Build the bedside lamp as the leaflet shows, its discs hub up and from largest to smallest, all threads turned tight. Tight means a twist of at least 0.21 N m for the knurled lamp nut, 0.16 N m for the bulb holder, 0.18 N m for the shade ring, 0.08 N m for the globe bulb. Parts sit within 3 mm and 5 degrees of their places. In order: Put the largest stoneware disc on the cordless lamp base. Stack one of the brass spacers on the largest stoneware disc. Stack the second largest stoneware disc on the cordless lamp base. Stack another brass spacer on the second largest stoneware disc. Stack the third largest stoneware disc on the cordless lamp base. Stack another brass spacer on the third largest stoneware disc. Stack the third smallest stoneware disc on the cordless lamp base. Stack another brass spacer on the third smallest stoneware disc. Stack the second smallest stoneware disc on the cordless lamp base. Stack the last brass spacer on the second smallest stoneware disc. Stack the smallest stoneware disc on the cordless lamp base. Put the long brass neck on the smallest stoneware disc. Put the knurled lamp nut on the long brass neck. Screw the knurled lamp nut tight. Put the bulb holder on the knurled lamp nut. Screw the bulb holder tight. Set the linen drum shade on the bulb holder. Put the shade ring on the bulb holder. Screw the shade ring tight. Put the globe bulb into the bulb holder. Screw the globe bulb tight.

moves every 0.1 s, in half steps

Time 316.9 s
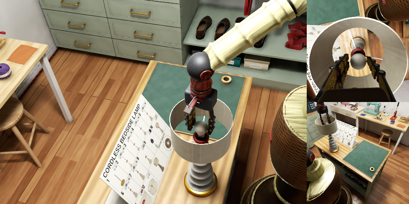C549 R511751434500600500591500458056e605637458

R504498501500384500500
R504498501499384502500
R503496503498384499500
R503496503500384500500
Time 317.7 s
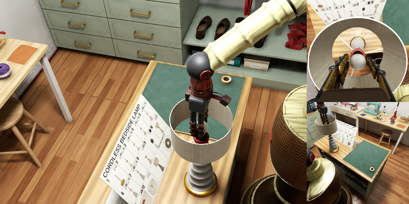C549 R511751434500600500534500594056e604637458

R503496503499384502500
R503496503499384502500
R502498501500384500500
R501498502500384500500
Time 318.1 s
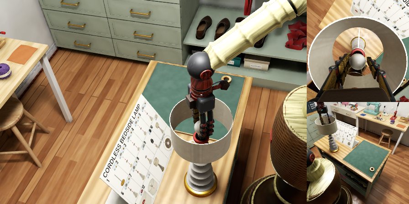C549 R511751434500600500454500589056e605637458

R501496502500384500500
R503496503499384502500
R504496501499386502500
R504496501500386500500
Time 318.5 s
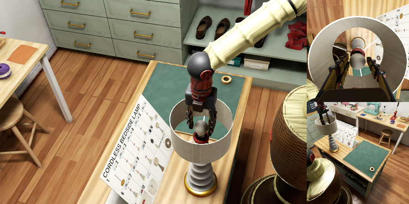C549 R511751434500600500404500527056e605637458

R502496501500384500500
R502498501500384500500
R504498501498384501500
R504496501498384501500
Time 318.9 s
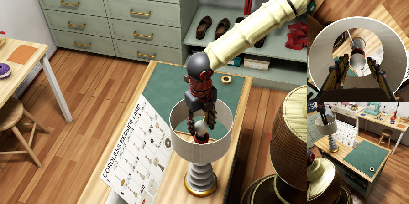C549 R511751434500600500415500447056e604637458

R503494503499384502500
R503496503500384500500
R504496501500388500488
R502498501500408500500
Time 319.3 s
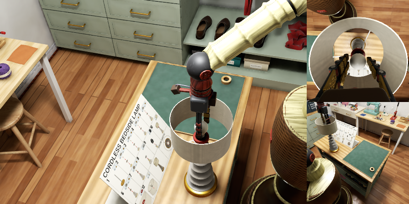C549 R511751434500600500480500402056e604637458

R501496502499432502500
R503496503499464502500
hold
R504498501500498500500
